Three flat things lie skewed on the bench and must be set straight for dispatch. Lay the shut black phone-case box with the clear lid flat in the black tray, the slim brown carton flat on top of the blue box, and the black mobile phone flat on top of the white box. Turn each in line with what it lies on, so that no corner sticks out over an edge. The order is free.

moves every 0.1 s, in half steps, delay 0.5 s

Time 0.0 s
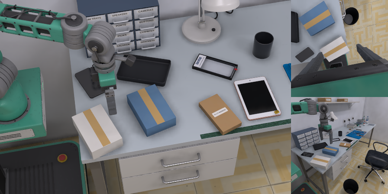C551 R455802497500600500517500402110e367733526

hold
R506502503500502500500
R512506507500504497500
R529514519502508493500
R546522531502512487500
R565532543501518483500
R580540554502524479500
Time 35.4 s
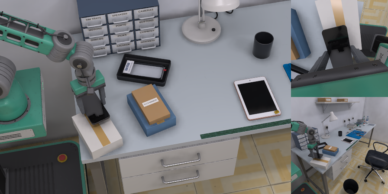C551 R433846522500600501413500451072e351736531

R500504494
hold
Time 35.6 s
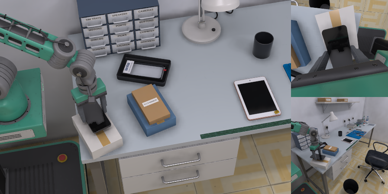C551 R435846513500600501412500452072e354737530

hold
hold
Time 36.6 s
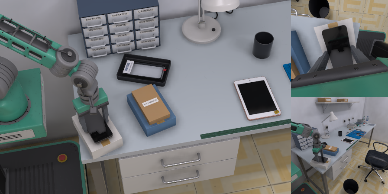C551 R436850506500600500412500452072e358737529

hold
R500502500500500500514
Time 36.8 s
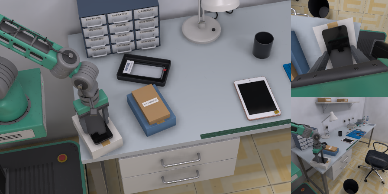C551 R436852507500600500412500452072e359737529

hold
hold
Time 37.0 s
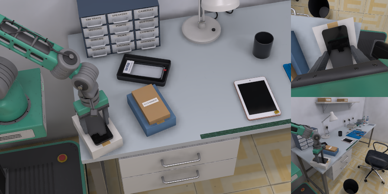C551 R436853506500600500412500452072e359737529

hold
hold
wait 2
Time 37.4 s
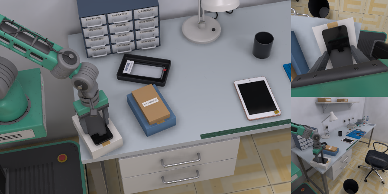C551 R436853506500600500412500452072e359737529

hold
R500492500500500500523
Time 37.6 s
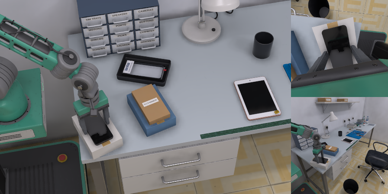C551 R436853506500600500412500452081e359737529

R500482500
R500466500
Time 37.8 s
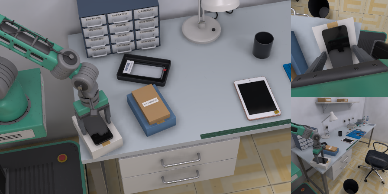C551 R436853506500600500412500452086e359737529

R500452500
R500436500
R500426500
R500426500
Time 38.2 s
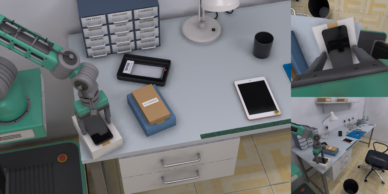C551 R436853506500600500412500452086e359737529

R500432500
R500446500
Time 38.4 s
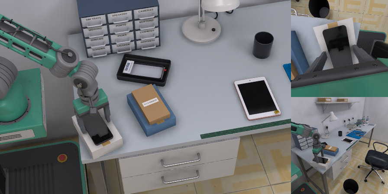C551 R436850506500600500412500452086e357737529

R500458500
R500472500
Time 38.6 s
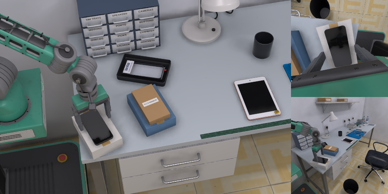C551 R436843506501600500412500452102e354736530

R500482500
hold
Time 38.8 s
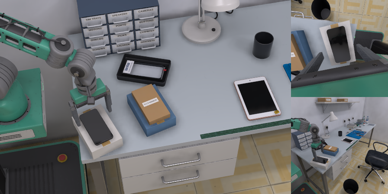C551 R436835507501600499412500452109e352735531

R500498500
hold
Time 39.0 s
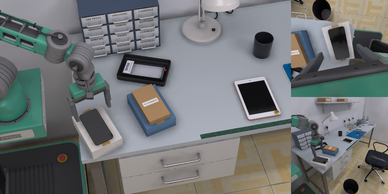C551 R436830507501600500412500452109e350735531

hold
hold
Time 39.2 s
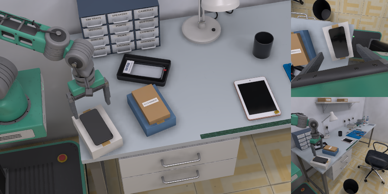C551 R436826507501600500412500452109e349735532

hold
hold
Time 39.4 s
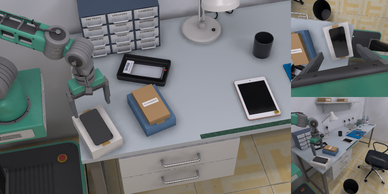C551 R436825507500600500412500452109e349735532

hold
hold
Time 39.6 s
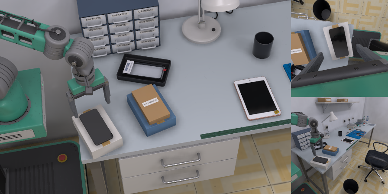C551 R436825507500600500412500452109e349735532

hold
hold
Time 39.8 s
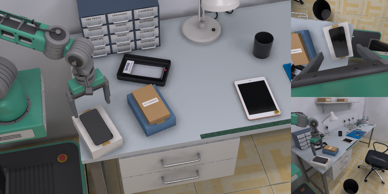C551 R436825507500600500412500452109e349735532

hold
hold
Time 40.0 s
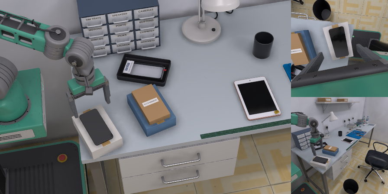C551 R436825507500600500412500452109e349735532

hold
hold
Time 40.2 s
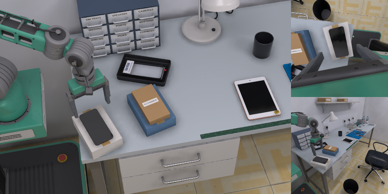C551 R436825507500600500412500452109e349735532

done
